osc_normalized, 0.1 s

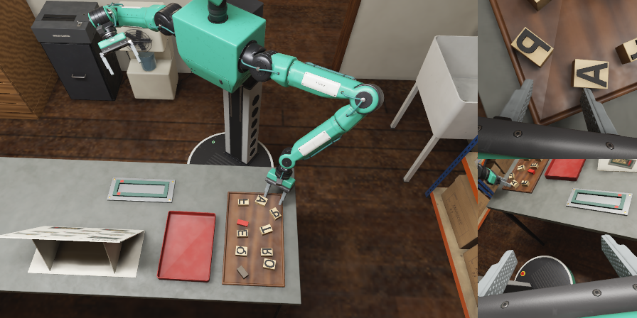R 360 -252 386, 26 72 -65, 88 -46 -15, 110. L 339 497 32, 46 3 -89, 7 -100 0, 62. Base. Camera 1016 796 1405, -45 -33 -83, -59 81 0

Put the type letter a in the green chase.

[0.000, 0.000, 0.000, 0.000, 0.000, 0.000, -1.00, 0.002, -0.002, 0.029, 0.000, 0.000, 0.000, -0.12, 0.000, 0.000, 0.000]
